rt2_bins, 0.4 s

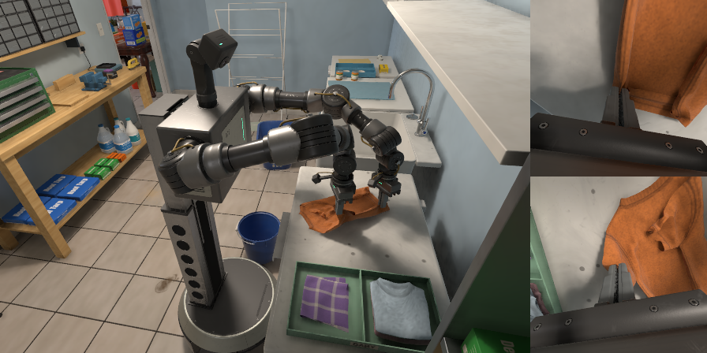R 506 -29 961, 1 -1 -100, -33 94 -1, 3. L 668 122 891, 4 -5 -100, -62 79 -7, 3. Base. Camera 498 -886 1713, -23 78 -58, 97 26 -4

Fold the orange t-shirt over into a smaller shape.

0 114 147 129 124 126 120 255 123 134 128 116 119 128 242 128 128 128
